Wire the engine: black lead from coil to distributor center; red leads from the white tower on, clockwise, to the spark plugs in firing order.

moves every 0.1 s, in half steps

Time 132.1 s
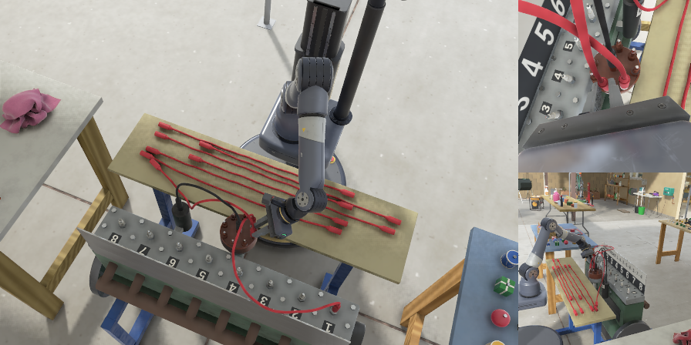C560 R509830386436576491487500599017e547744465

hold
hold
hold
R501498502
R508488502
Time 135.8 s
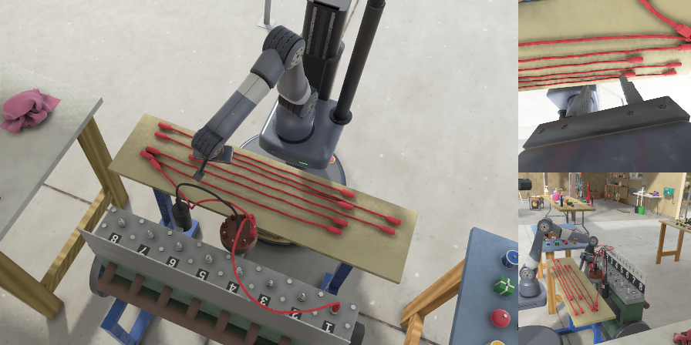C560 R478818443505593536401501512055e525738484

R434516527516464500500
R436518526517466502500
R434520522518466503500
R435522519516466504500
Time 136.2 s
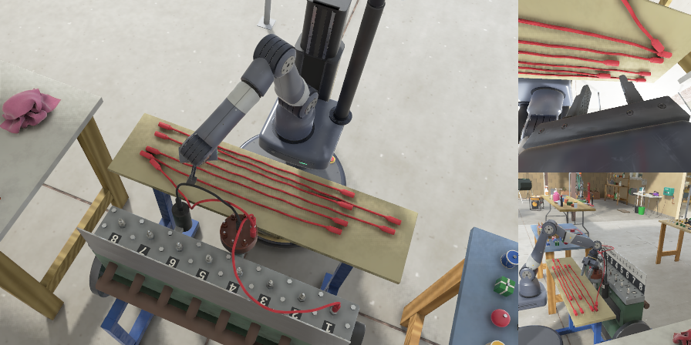C560 R464822448494588548401501486055e519742479

R437524518516466504500
R437526518517466506500
R438528517517466509500
R437528516517466509500
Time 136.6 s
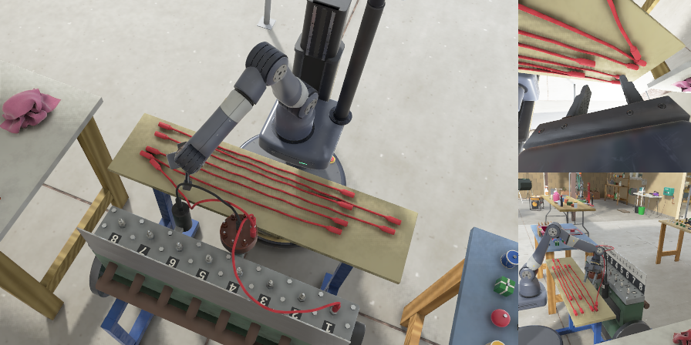C560 R450828452477580555408500462055e515745475

R436528514517466509500
R437530511515466510500
R439530510514468513500
R441528509514470513500
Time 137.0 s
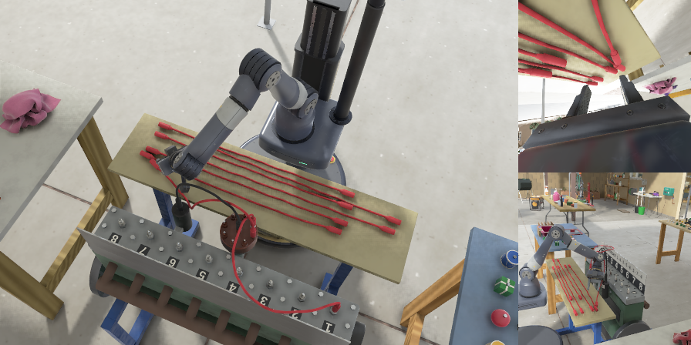C560 R436835454458571556420500440055e510748472

R446524506512472509500
R461518504508480507500
R479510503504488507500
R489504502
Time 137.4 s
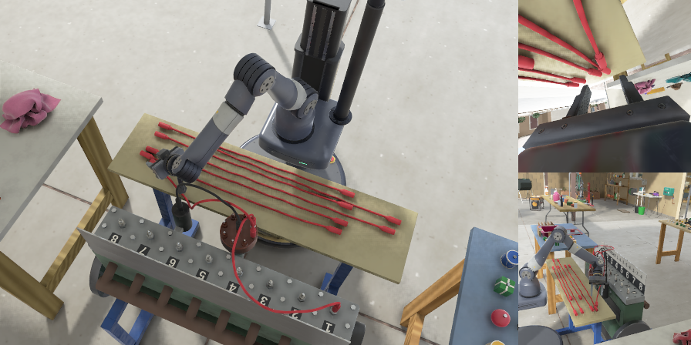C560 R427839455446565554429501429055e507751471

hold
hold
R503498501500498500500
hold
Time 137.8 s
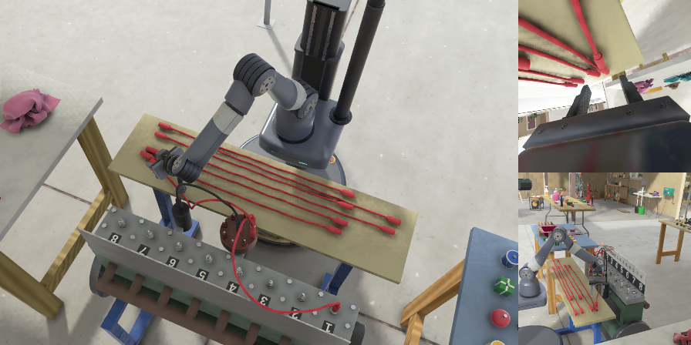C560 R426839455444564553431500428055e507751471

R501500502500500500500
R499500503500502500468
R497506506500504500500
R494514510500506500500
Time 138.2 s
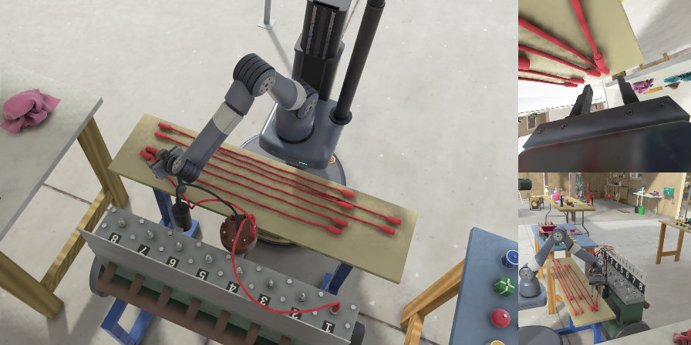C560 R426840455445564554430500428043e506751471

R491528512500506500500
R491536512
R493534508500502500500
R499526505
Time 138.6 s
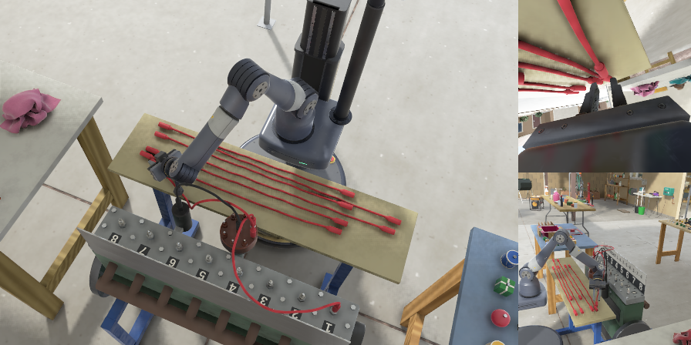C560 R424847457447564556428500431023e502755469

R499520503
R500512500
R500506500
R500502500500500500496
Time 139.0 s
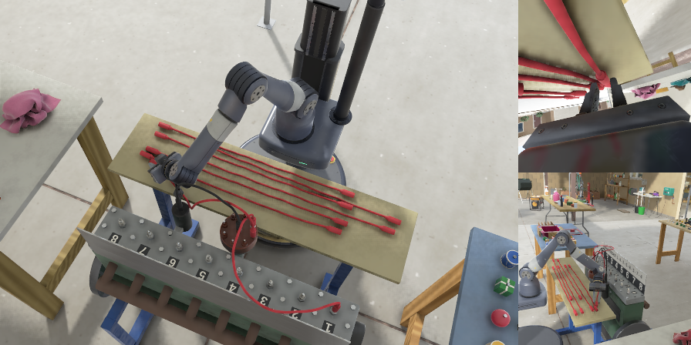C560 R424850457447564556428500431023e501756468

R495498496
R491498492
R494502494
R499506498
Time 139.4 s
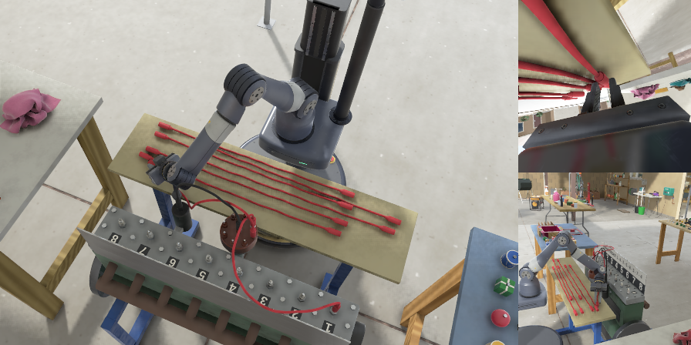C560 R422850456447564556428500431019e500757467

R500508500
R501510502
R501506502
R501502502
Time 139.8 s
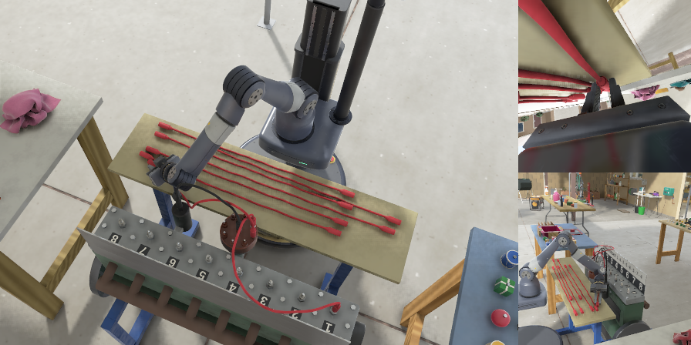C560 R422852456447564556428500431019e499758466

R501500502498500501481
hold
hold
hold
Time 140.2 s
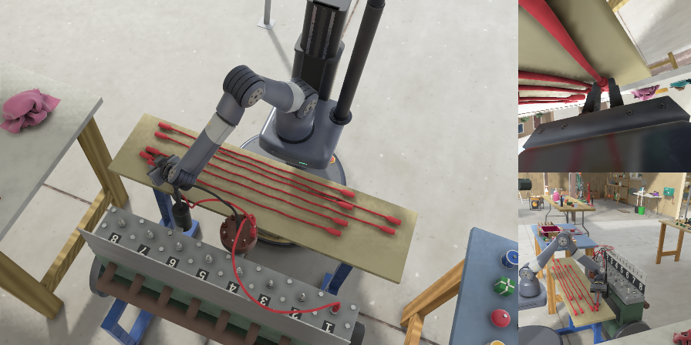C560 R422852456447564555428500431017e500758466

hold
hold
hold
hold
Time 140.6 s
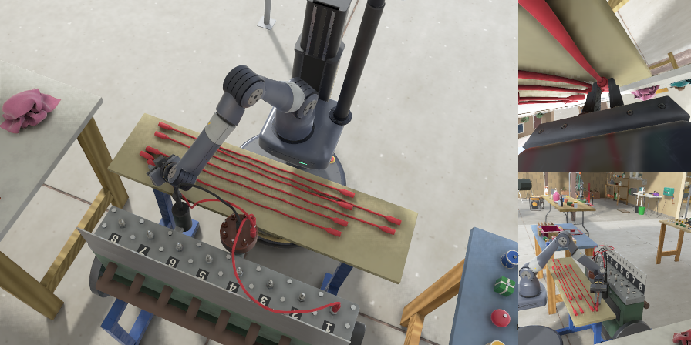C560 R422852456447564555428500431017e500758466

R502500499
hold
hold
R501500502500500500500
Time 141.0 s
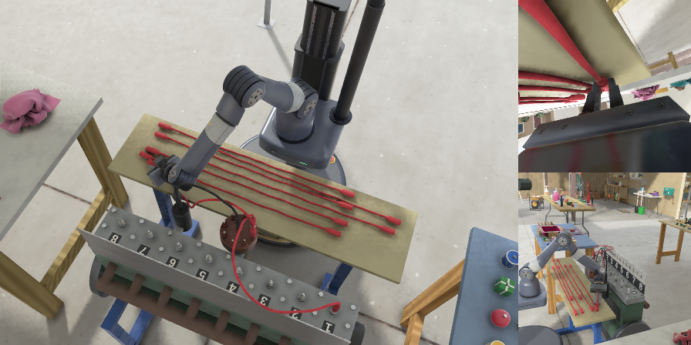C560 R423852456447564556428500431017e500758466

hold
R501498502
R501486502
R502472499
R504456491494500494500
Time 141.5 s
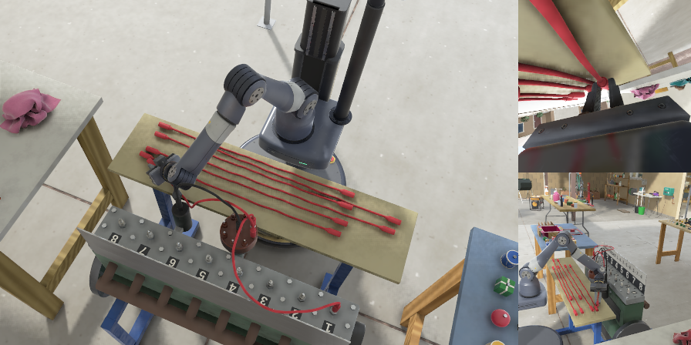C560 R423850456447564556428500431017e501757467

R507446480488500488500
R510448469481498483500
R511454459476498479500
R513456455474498476500
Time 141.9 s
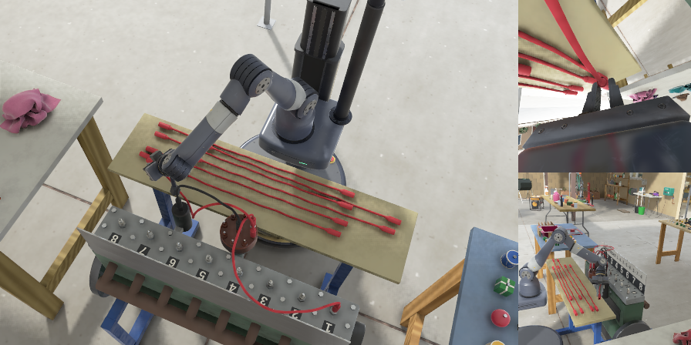C560 R424840451453574548428500430017e505752472

R513460455473498474500
R513460458473498474500
R513460458473500474500
R513462458473500474500
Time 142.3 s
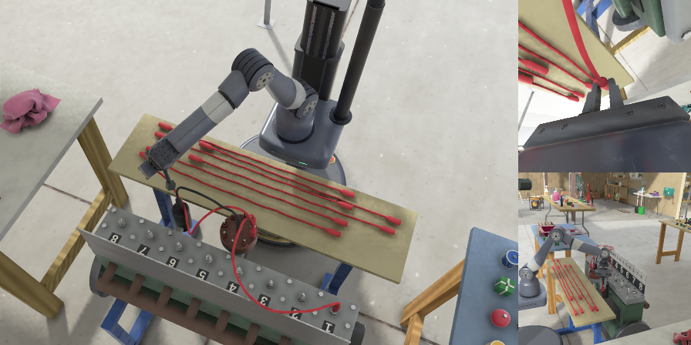C560 R427830440471591529429500429017e505750475

R514462457475498473500
R516468451475498473500
R518476443473498474500
R520486435474498476500
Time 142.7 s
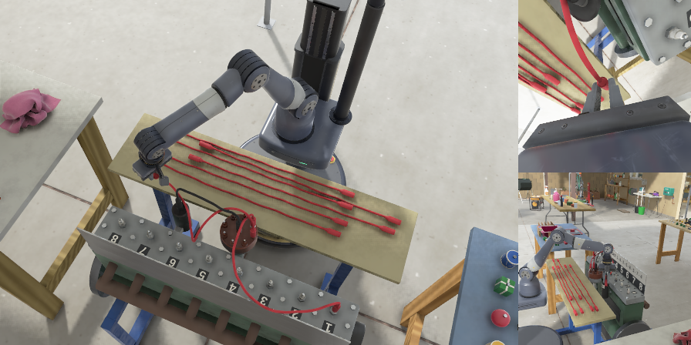C560 R430824431487598513430500428017e502752475

R523488431473498474500
R523492429475498473500
R523494429475500473500
R526496425475500473500
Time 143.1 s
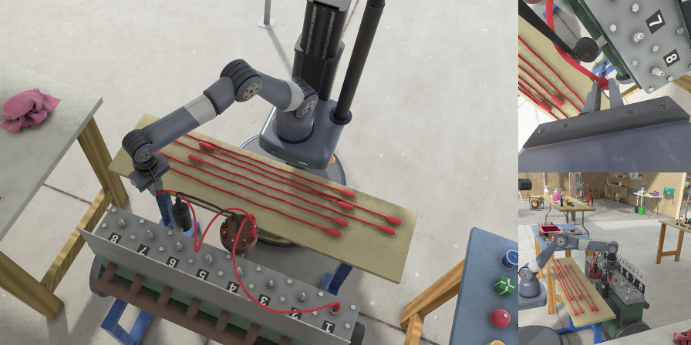C560 R435822415506600494432500427017e496758470

R526496425475498473500
R529498423475498473500
R533500421475500473500
R539502420475500473500
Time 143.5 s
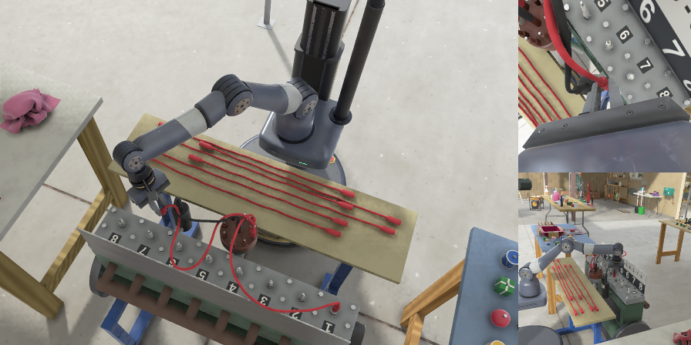C560 R442822396529592475433501426017e490768464

R543504422475500473500
R541512432476500475500
R538520446478502478500
R528522468485502486500
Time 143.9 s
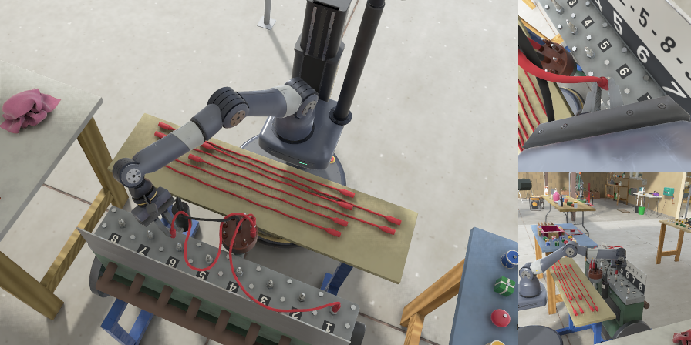C560 R449824383543581461433500426017e488775460

R519518484491500492500
R509508495495500496500
R504502500
hold
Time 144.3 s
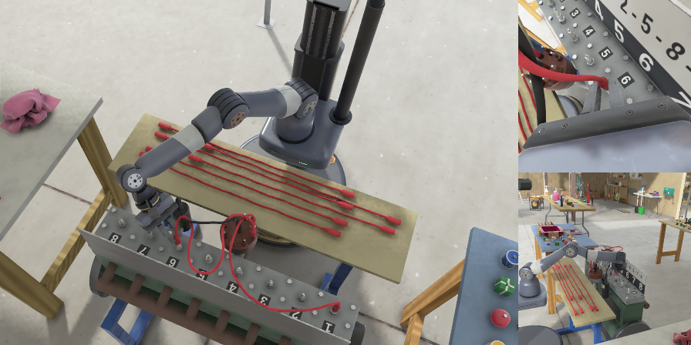C560 R452827379548576456433500426017e488775460

hold
R501504502
R501512502500500500500
R501518502
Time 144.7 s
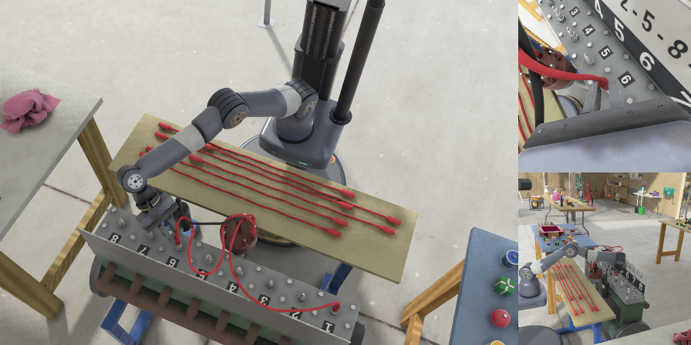C560 R452828379548576456433500426017e488775460

R501520502
R501522502
R501522502
R501524502
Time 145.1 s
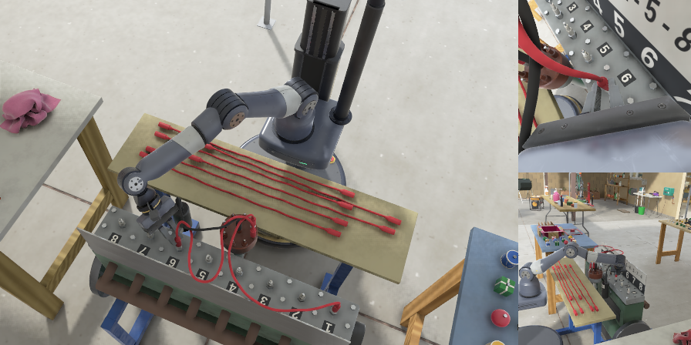C560 R452832379548575456433499426017e487776460

R503532501
R503532501
R503540501
hold
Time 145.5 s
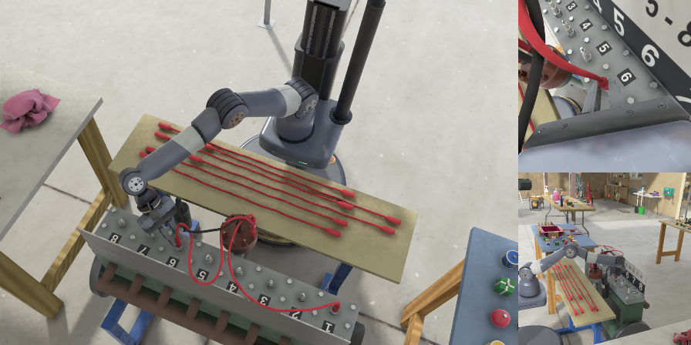C560 R452834379549574454433498426017e487776460

hold
R504520500
R503508498
R504502500
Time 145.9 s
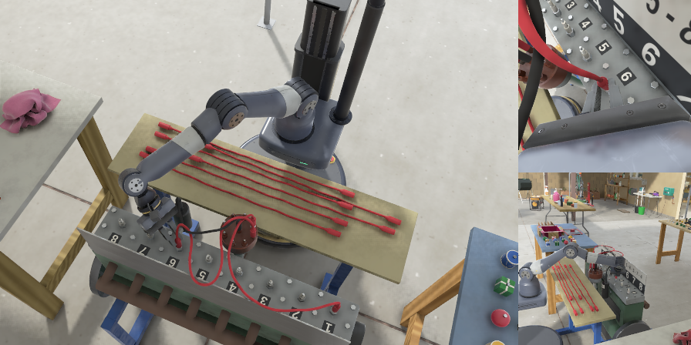C560 R452835379549575454433499426017e487776460

R504500500
R503498501
hold
hold
R503498501500500500510
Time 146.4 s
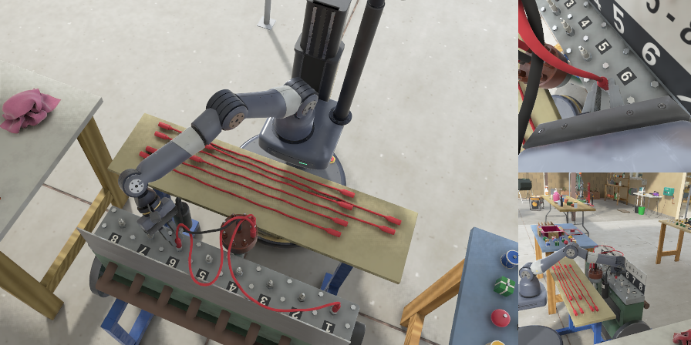C560 R452835379548576456433500426017e487776459

hold
hold
hold
R498494504
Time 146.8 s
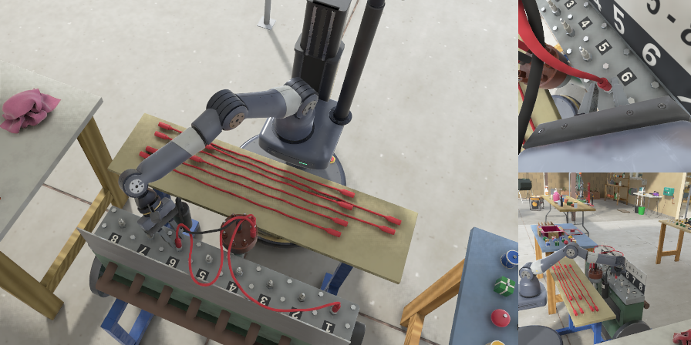C560 R452835379548576456433500426027e487776459

R492484509
R483472519
R475460528503500501500
R473456537508500507500
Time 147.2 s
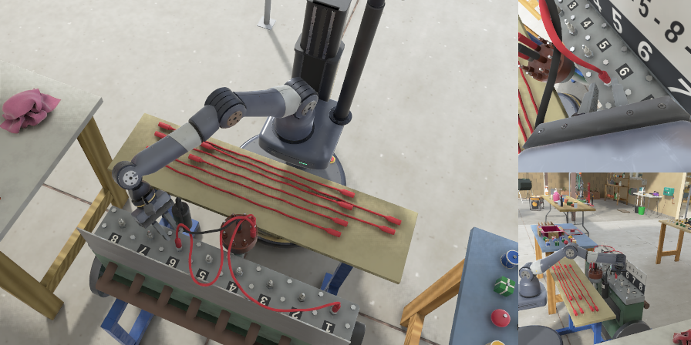C560 R448828384548577457433500426027e486776461

R474460543516500516500
R476464546521500525500
R479474547525500527500
R479486556525500527500
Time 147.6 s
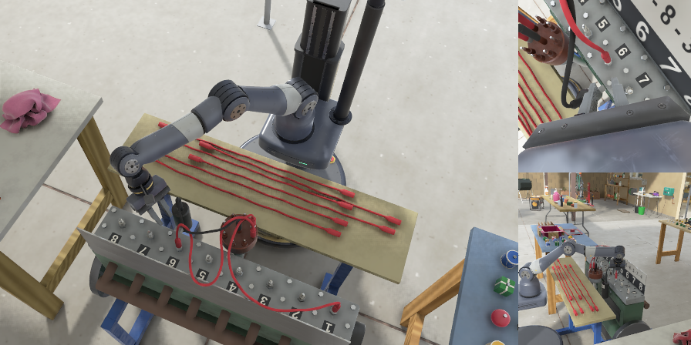C560 R443822393533590471432501426027e488771463

R474494571525500527500
R472496579525500527500
R473500581525500527500
R475502580526502529500
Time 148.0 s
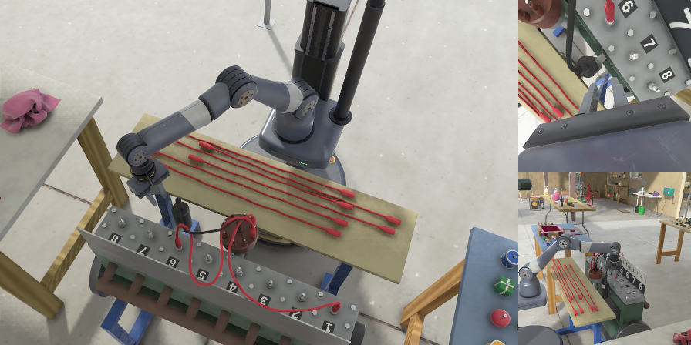C560 R437822408516598486432500427027e494761469

R476502579526502529500
R479502575525502527500
R479504575525502527500
R481510571527502526500
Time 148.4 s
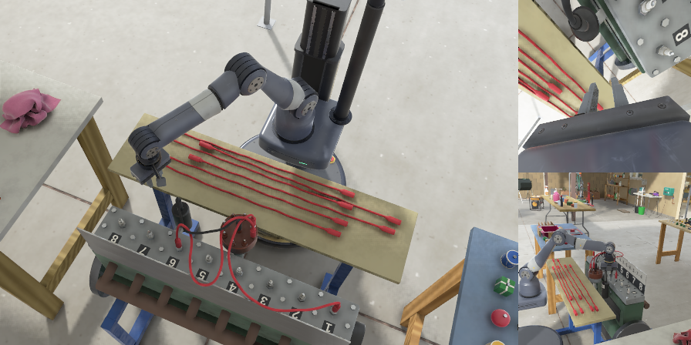C560 R431823426493600507431500428027e500753474

R484514567527502526500
R487518570525498527500
R491520579525494527500
R491522579525492527528
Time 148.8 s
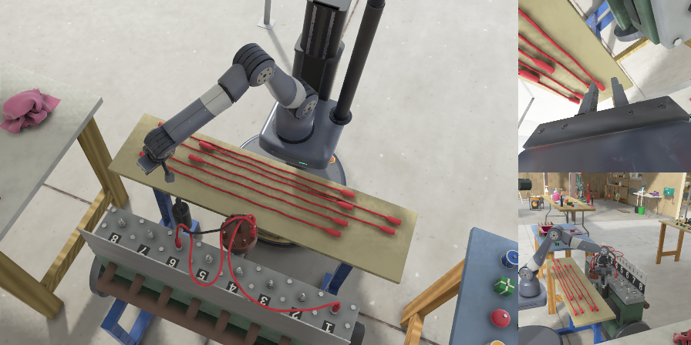C560 R428828442473593525432500427028e506748478

R486524568524488525500
R485524557522486526500
R481524551521486527500
R481524546521484527500
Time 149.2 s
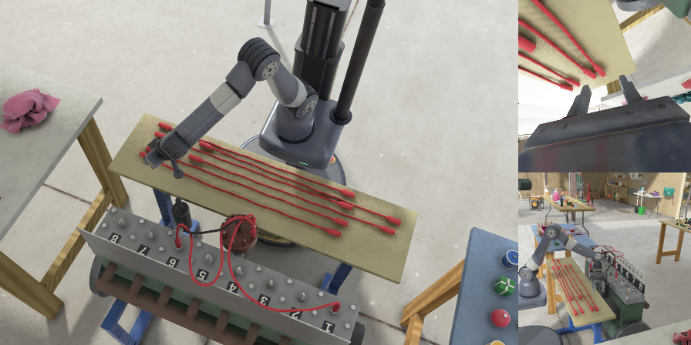C560 R424833454453581535440500420055e509745480

R479524543520484526500
R478522538517484525500
R479522535517484525500
R484518528512488521500
